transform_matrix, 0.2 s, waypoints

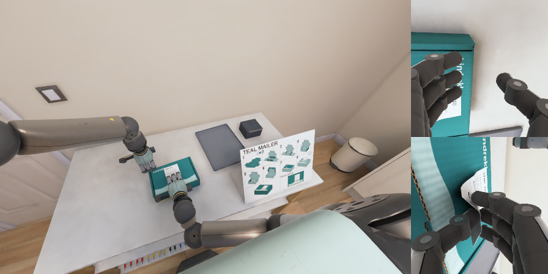R 518 -5 914, 87 5 -48, 48 3 88, 0, tips 0 -8 144, 23 1 145, 0 5 147, -23 4 145. L 629 97 946, 22 1 -98, 97 6 22, 39, tips 0 29 145, 23 -28 146, 0 -28 146, -23 -28 147. Base. Head -20 47. Camera 130 -27 1598, 64 -23 -73, -34 -94 0
right matrix: -0.060 0.481 0.875 0.518 0.998 0.027 0.053 -0.005 0.002 0.877 -0.481 0.914; gripper: 0.000; thumb: 0.000 -0.008 0.144; index: 0.023 0.001 0.145; middle: 0.000 0.005 0.147; ring: -0.023 0.004 0.145
left matrix: -0.059 0.974 0.218 0.629 0.998 0.058 0.012 0.097 -0.001 0.218 -0.976 0.946; gripper: 0.039; thumb: 0.000 0.029 0.145; index: 0.023 -0.028 0.146; middle: 0.000 -0.028 0.146; ring: -0.023 -0.028 0.147
base: 0.000 0.000 0.000
head: -0.349 0.820

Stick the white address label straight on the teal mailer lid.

right matrix: -0.059 0.481 0.875 0.518 0.998 0.027 0.052 -0.004 0.001 0.876 -0.482 0.914; thumb: 0.000 -0.004 0.142; index: 0.023 0.002 0.145; middle: 0.000 -0.004 0.143; ring: -0.023 0.005 0.144
left matrix: -0.059 0.975 0.213 0.628 0.998 0.056 0.017 0.065 0.004 0.214 -0.977 0.936; gripper: 0.040; middle: 0.000 -0.027 0.146
head: -0.337 0.819
